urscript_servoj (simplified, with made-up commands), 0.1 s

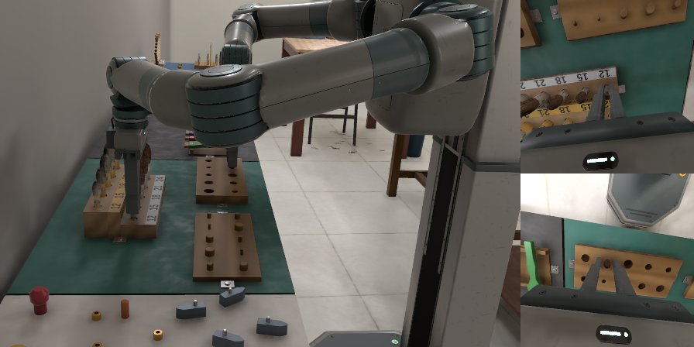R joints 80 51 -100 134 -107 82 -95, 422 -225 44, 0 0 -100, -1 100 0, 29. L joints 78 27 -88 93 -101 87 -114, 631 113 59, 0 0 -100, -1 100 0, 11. Torso joints 673. Base. Camera 489 1169 522, -10 -93 -34, -100 8 5
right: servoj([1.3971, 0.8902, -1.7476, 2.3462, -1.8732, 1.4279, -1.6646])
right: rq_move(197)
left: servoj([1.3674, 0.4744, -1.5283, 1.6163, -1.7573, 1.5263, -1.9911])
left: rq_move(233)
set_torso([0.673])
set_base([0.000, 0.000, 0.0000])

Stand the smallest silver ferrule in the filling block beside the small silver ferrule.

left: servoj([1.3609, 0.4738, -1.5310, 1.6124, -1.7625, 1.5195, -1.9939])
left: rq_move(255)
set_base([0.000, 0.000, -0.0003])
